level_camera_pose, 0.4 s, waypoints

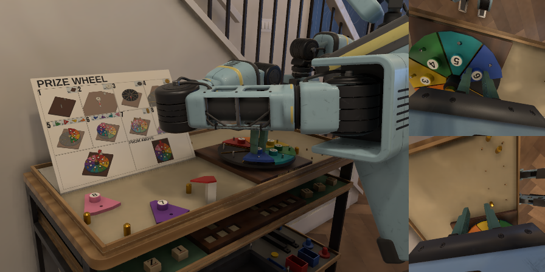R 328 268 1159, 0 100 0, 63 0 -77, 33. L 164 330 939, 0 100 0, -77 0 -64, 24. Base. Camera 408, 1 30 95, 100 -2 0
R582567540500600500563500423033 L541582485500600500423500436024 B500500500

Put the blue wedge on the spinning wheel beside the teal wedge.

L541585485499600500423500436013
